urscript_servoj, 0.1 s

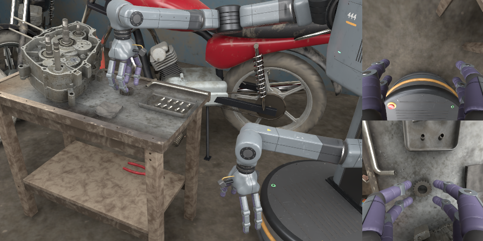R joints 64 47 -54 73 68 -100 -27, 742 -432 699, 0 0 -100, 70 71 0, 50, tips 22 -35 176, 22 35 176, -22 34 176, -22 -35 176. L joints -6 -6 -33 95 -8 -94 122, 452 5 375, 0 0 -100, 0 -100 0, 151, tips 22 88 176, 22 -88 176, -22 -88 176, -22 88 176. Torso joints 385. Camera 943 741 1248, -29 -80 -52, -94 33 2
servoj([1.1237, 0.8127, -0.9351, 1.2662, 1.1870, -1.7481, -0.4685]) # right
rq_move(171) # right
set_thumb([0.022, -0.035, 0.176]) # right
set_index([0.022, 0.035, 0.176]) # right
set_middle([-0.022, 0.034, 0.176]) # right
set_ring([-0.022, -0.035, 0.176]) # right
servoj([-0.1049, -0.1045, -0.5836, 1.6642, -0.1450, -1.6333, 2.1380]) # left
rq_move(0) # left
set_thumb([0.022, 0.088, 0.176]) # left
set_index([0.022, -0.088, 0.176]) # left
set_middle([-0.022, -0.088, 0.176]) # left
set_ring([-0.022, 0.088, 0.176]) # left
set_torso([0.385])

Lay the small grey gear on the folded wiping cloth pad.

servoj([1.1046, 0.8131, -0.9371, 1.2677, 1.1816, -1.7288, -0.4678]) # right
set_ring([-0.022, -0.034, 0.176]) # right
